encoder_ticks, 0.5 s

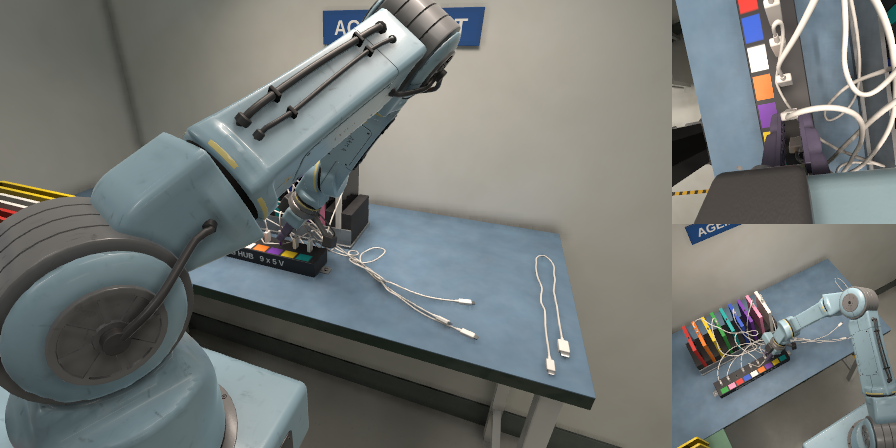R joints 25 64 43 104 -14 25 -91, 566 145 868, 0 57 -82, 100 0 0, 14. Torso joints 593. Camera -77 -248 1271, 82 34 -45, 38 -92 0
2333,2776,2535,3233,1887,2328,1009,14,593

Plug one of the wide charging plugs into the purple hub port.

2328,2791,2527,3225,1883,2321,1008,0,593
